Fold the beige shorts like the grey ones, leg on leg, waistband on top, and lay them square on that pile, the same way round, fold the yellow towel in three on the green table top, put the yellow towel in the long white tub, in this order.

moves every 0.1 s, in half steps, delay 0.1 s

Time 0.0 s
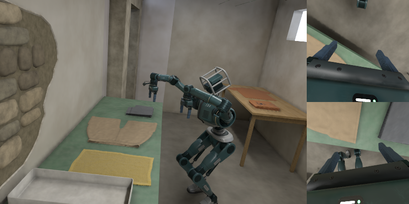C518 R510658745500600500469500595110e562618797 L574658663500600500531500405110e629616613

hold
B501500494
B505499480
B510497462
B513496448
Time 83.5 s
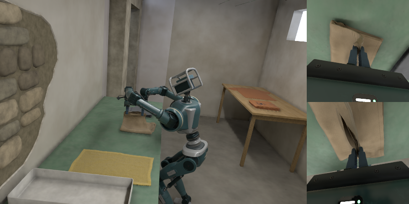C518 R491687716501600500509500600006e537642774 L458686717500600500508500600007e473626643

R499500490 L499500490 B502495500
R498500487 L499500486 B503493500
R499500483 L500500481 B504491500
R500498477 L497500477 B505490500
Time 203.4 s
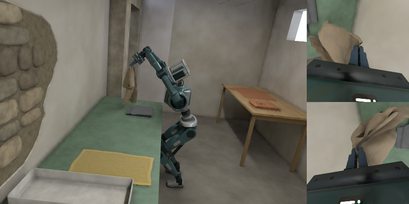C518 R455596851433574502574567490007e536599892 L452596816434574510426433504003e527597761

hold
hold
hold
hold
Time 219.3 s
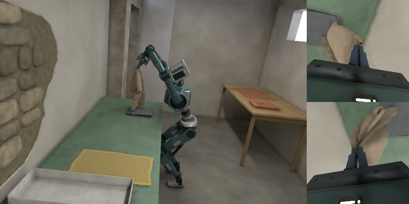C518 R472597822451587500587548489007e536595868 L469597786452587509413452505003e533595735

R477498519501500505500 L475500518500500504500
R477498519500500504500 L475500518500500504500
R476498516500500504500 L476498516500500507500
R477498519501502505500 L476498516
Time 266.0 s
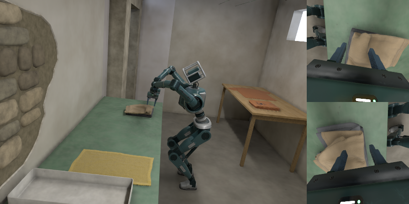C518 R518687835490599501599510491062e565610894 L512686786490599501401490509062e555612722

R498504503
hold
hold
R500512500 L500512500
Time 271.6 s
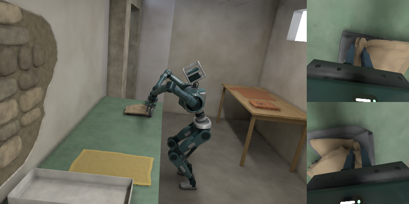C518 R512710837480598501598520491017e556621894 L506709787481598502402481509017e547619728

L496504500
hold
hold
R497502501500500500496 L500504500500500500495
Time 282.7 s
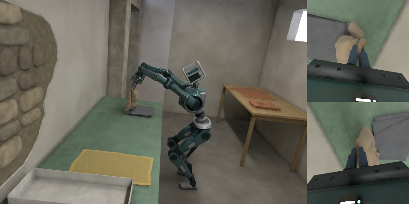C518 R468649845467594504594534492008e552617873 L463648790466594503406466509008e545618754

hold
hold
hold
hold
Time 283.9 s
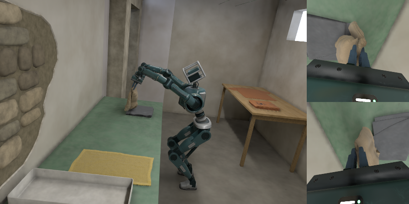C518 R468649845467594504594534492008e552617873 L463648790466594503406466509008e545618754

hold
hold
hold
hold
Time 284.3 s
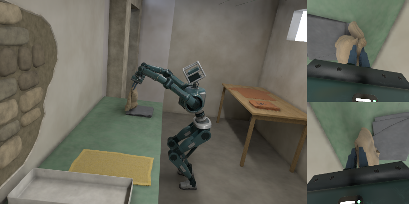C518 R468649845467594504594534492008e552617873 L463648790466594503406466509008e545618754

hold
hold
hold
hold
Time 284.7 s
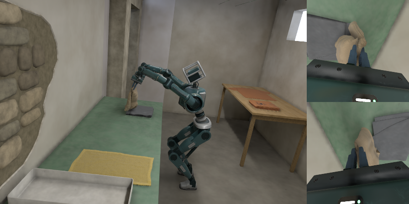C518 R468649845467594504594534492008e552617873 L463648790466594503406466509008e545618754

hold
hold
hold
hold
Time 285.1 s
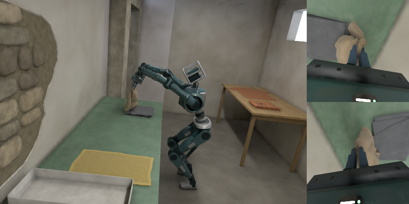C518 R468649845467594504594534492008e552617873 L463648790466594503406466509008e545618754

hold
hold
R493510500501500503500 L493510500499500502500
R486522501 L486520501500500504500
R483528501501500503500 L484526500
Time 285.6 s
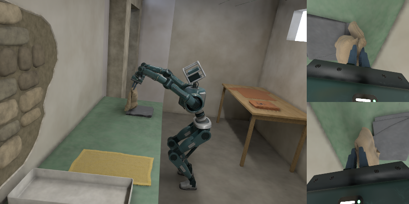C518 R468650844466594504594534492008e552617873 L463649790466594503406466509008e545618754

R487526499500500504500 L487526499500500504500
R491524499500500504500e502500508 L491526499
R496526500498500503500 L494524499501500503500
R498526499500500504500 L497526498501500503500
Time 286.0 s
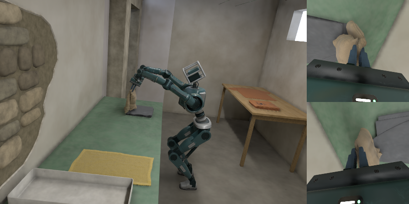C518 R465656845464593504593537492008e551619874 L460655790463593502407463509008e544620752

R501528498 L501526498501500503500
R505526499501500503500 L505528499500500504500
R508528498 L508526498
R510526499501500503500 L510526499501500503500
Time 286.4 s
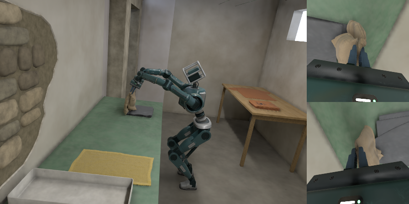C518 R465662844461592504592539492007e552619878 L460661790461592502408461509008e543620748

R512526500 L511526497501500503500
R513524498499502502500 L512526496501500503500
R514524499499502502500 L514524497501500503500
R514524499501500503500 L514522499501500503500
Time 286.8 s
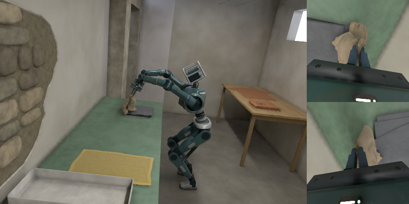C518 R467667844460592504591540491007e553619882 L462667789460591503409460509008e544619742

R514522499500500504500 L514522499501500503500e510488483
R517522499500500504500 L517522499501500503500
R519520500 L520520498500500504500
R522520499501500503500 L520520498500500504500
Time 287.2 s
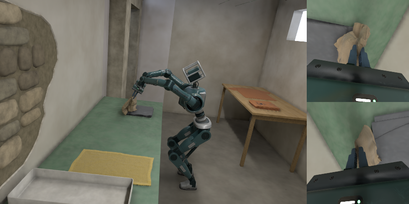C518 R470672843457590504590543491007e554618886 L465672789458591503410458508008e546617739

R522520499502500504500 L520520498502500504500
R523520500501500503500 L523518497501500503500
R522516499501500503500 L523516497501500503500
R514510499 L515510498
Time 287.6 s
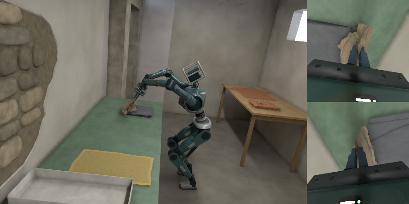C518 R475677843455589504589545492007e556617889 L470676789455589503411455508008e548615735

hold
R502500501500500500500
hold
hold
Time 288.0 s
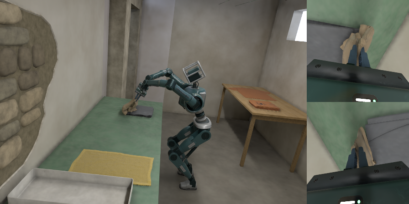C518 R477678843455589505589546492007e557617890 L472677788455589504411455508008e549615733

hold
R490486501499500497500 L490484501
R480472502500500496500 L481470505499500497500
R475462503500500496500 L476462504499502495500
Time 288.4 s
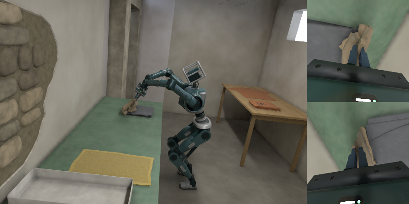C518 R475676843456590504589545492007e557617890 L471675789455589504411455508008e548615734

R477458503499500495500 L477458503499502495500
R480452502499500495500 L481452505500500496500
R484448504500500493500 L484448504500500496500
R489446503500500493500 L488444504500500493500
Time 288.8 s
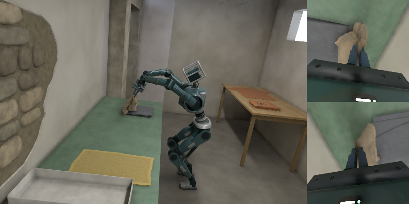C518 R471667844460591504591541491007e555617885 L466666790459591503409459509008e547616739

R495442501500500493500 L495440501500500493500
R502432501499500490500 L503432502499500490500
R509424501500500488500 L509424501499500490500
R516432500500500488500 L518430501500500488500
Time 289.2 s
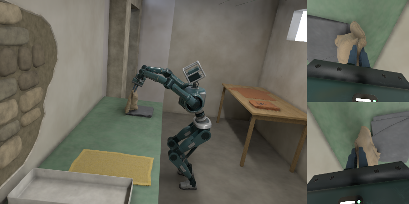C518 R470653844466594503594534491007e554616879 L465652790466594503406466509008e546616747

R524444498499500486500 L526444499498500487500
R539464498499500486500 L539464498498500487500
R556482496501500487500 L555480498499500486500
R574490498500500488500e532470540 L573488495499500486500
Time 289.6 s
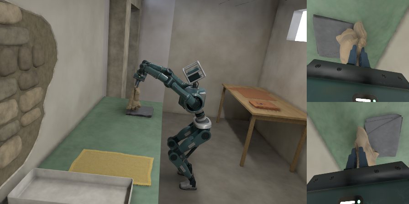C518 R477643843476597502597524491007e554614872 L472642790475597502404474509008e547615754

R586492496498500487500e537468548 L585494495499500486500
R591496496499502486500e537474548 L590496493499500486500
R589498495499500486500e534478544 L588498492501500487500
R585500495498500487500 L585500495500500488500
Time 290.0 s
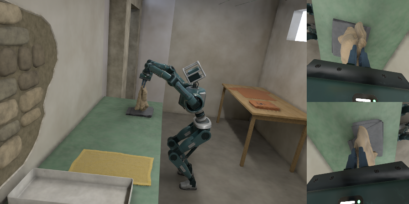C518 R495642842485599502598515491007e561608882 L490641789484599501402484510007e553608742

R582500496499500490500 L583500494500500488500e534476460
R582500496499500490500 L582498496500500488500
R582500496499500490500 L580498494499500490500
R580500494499500490500 L579500493499500490500
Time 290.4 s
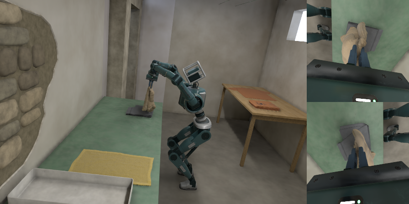C518 R512642841492600501599508491007e568605890 L508641787491600500401491510007e560602732

R579500493499500490500e530488525 L578502495501500491500
R578502495501500491500e531488523 L578500495501500491500
R576502497501500491500e529492522 L578500495499500490500
R575502496499500490500e525494520 L573502495499500490500
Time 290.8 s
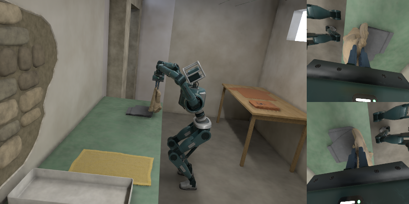C518 R529642839498600500600502491007e575602896 L524642786497600500401497510007e566600725

R571502494499502490500 L571502494499500490500
R570502496501500491500 L571500494501500491500
R568502496500500493500 L569502494501500491500
R565502497500500493500 L565502497501500491500
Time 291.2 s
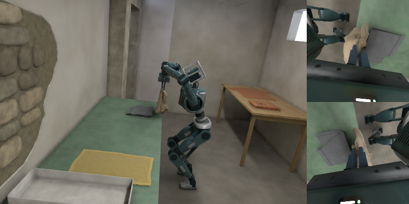C518 R544642838504600500599496491007e580601900 L540642784503600499401503510007e571598719

R563504496498500492500e523494512 L563502496500500493500
R559504496500500493500 L559502496500500493500
R556504496500500493500 L554502495500500493500
R550504498500500493500 L550502495500500493500
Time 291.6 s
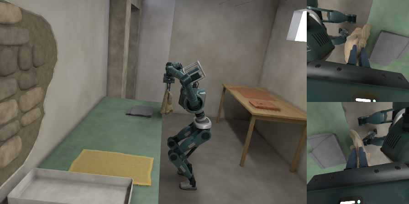C518 R558643837509600499599491491007e585600903 L553643783508600499401508510007e576598715

R546504497500500493500 L547504496500500493500
R542504497 L543504498
R537502497500500496500 L536502498500500496500
R522502499 L522500499
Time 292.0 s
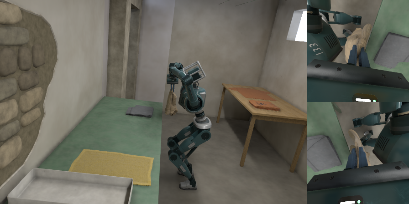C518 R567644836513599499599487491007e588600905 L563644782512599499401512509007e579598712

R507500500 L507500500499500497500
hold
hold
hold
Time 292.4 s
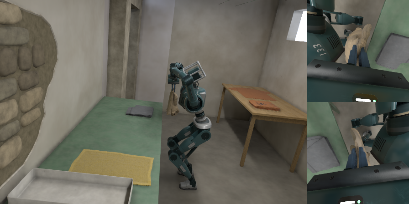C518 R569644836514599499599486491007e589600906 L564644782513599498401513509007e580597712

hold
hold
hold
hold
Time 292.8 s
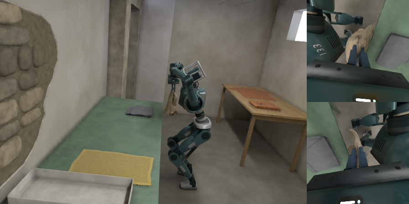C518 R569644836514599499599486491007e589600906 L564644782513599498401513509007e580597712

hold
hold
hold
hold
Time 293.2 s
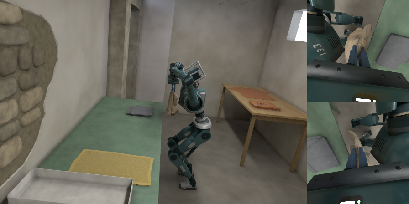C518 R569644836514599499599486491007e588600906 L564644782513599498401513509007e580597712

hold
B501503500
B502506500
L499498497 B503508500
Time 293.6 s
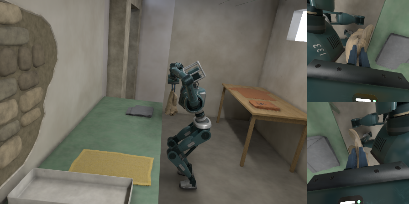C518 R569644835514599499599486491007e588600905 L564644782513599498401513509007e580597712

B504510500
B504513500
B505516500
B506519500
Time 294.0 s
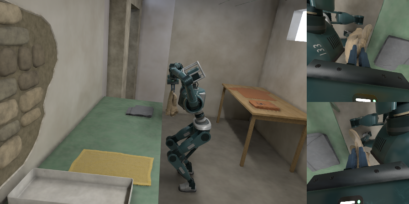C518 R567644831514599499599486491007e587600901 L562644777513599498401513509007e578598707

B507521500
B508523501
B509525501
B509527500
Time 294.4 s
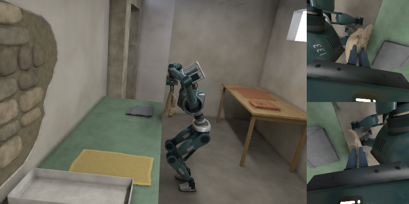C518 R563644821514599499599486491007e583600892 L559644768513599498401513509007e575598699

B510529500
B510531500
B511533500
B512534500
